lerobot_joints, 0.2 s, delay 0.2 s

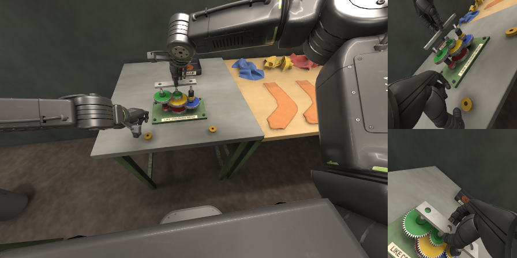R joints 120 18 -114 93 83 -59 78, 575 1 160, -1 8 -100, 100 5 -1, 23, tips 13 22 104, 17 57 105, 3 58 105, -10 57 102, -24 54 92. L joints 119 53 -124 136 57 -56 76, 438 137 66, 0 0 -100, -95 32 0, 28, tips 13 -12 90, 13 -68 91, 5 -36 62, -9 -34 56, -18 -33 50. Torso joints 612. Base. Camera 127 -9 453, 59 -8 -80, -14 -99 0
{"right_j1.pos": 120.5, "right_j2.pos": 18.1, "right_j3.pos": -114.3, "right_j4.pos": 93.3, "right_j5.pos": 83.0, "right_j6.pos": -59.2, "right_j7.pos": 78.4, "right_grip.pos": 29, "right_thumb_x.pos": 12.8, "right_thumb_y.pos": 21.7, "right_thumb_z.pos": 104.1, "right_index_x.pos": 17.0, "right_index_y.pos": 57.0, "right_index_z.pos": 105.5, "right_middle_x.pos": 3.2, "right_middle_y.pos": 57.7, "right_middle_z.pos": 104.6, "right_ring_x.pos": -10.4, "right_ring_y.pos": 56.5, "right_ring_z.pos": 102.2, "right_little_x.pos": -23.6, "right_little_y.pos": 54.0, "right_little_z.pos": 91.9, "left_j1.pos": 119.2, "left_j2.pos": 53.0, "left_j3.pos": -124.0, "left_j4.pos": 135.7, "left_j5.pos": 57.0, "left_j6.pos": -56.0, "left_j7.pos": 76.0, "left_grip.pos": 35, "left_thumb_x.pos": 12.7, "left_thumb_y.pos": -11.5, "left_thumb_z.pos": 90.3, "left_index_x.pos": 13.5, "left_index_y.pos": -67.5, "left_index_z.pos": 91.4, "left_middle_x.pos": 4.7, "left_middle_y.pos": -36.4, "left_middle_z.pos": 62.0, "left_ring_x.pos": -8.6, "left_ring_y.pos": -33.5, "left_ring_z.pos": 55.8, "left_little_x.pos": -18.3, "left_little_y.pos": -33.0, "left_little_z.pos": 49.8, "t1.pos": 611.5, "forward.pos": 0.0, "left.pos": 0.0, "turn_left.pos": 0.0}

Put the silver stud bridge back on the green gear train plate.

{"right_j1.pos": 120.3, "right_j2.pos": 17.9, "right_j3.pos": -114.4, "right_j4.pos": 92.9, "right_j5.pos": 82.6, "right_j6.pos": -59.0, "right_j7.pos": 78.3, "right_grip.pos": 10, "right_thumb_x.pos": 13.3, "right_thumb_y.pos": 40.2, "right_thumb_z.pos": 98.1, "right_index_x.pos": 16.8, "right_index_y.pos": 44.3, "right_index_z.pos": 101.9, "right_middle_x.pos": 3.3, "right_middle_y.pos": 55.1, "right_middle_z.pos": 103.8, "right_ring_x.pos": -9.8, "right_ring_y.pos": 53.1, "right_ring_z.pos": 101.3, "right_little_x.pos": -23.6, "right_little_y.pos": 54.0, "right_little_z.pos": 91.9, "left_j1.pos": 119.2, "left_j2.pos": 53.0, "left_j3.pos": -124.0, "left_j4.pos": 135.8, "left_j5.pos": 57.1, "left_j6.pos": -56.0, "left_j7.pos": 76.0, "left_grip.pos": 35, "left_thumb_x.pos": 12.6, "left_thumb_y.pos": -10.4, "left_thumb_z.pos": 90.4, "left_index_x.pos": 14.1, "left_index_y.pos": -68.0, "left_index_z.pos": 91.7, "left_middle_x.pos": 4.7, "left_middle_y.pos": -36.4, "left_middle_z.pos": 62.2, "left_ring_x.pos": -8.7, "left_ring_y.pos": -33.4, "left_ring_z.pos": 55.8, "left_little_x.pos": -18.0, "left_little_y.pos": -33.1, "left_little_z.pos": 49.9, "t1.pos": 611.5, "forward.pos": 0.1, "left.pos": 0.0, "turn_left.pos": 0.0}
